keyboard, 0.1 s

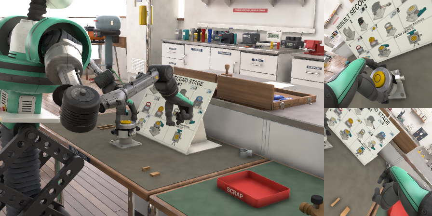R 51 388 1377, 0 100 -2, 65 2 76, 5, tips 17 32 106, 18 62 108, 7 43 74, -10 40 66, -21 39 59. L -144 454 1661, 0 100 1, -59 1 -81, 78, tips 15 0 124, 24 -92 125, 7 -93 125, -10 -40 66, -21 -39 60. Base. Camera 545, 0 23 97, 100 -1 0

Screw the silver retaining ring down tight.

L> f1 e11 x15 thumb 0 -7 0 index 0 3 0
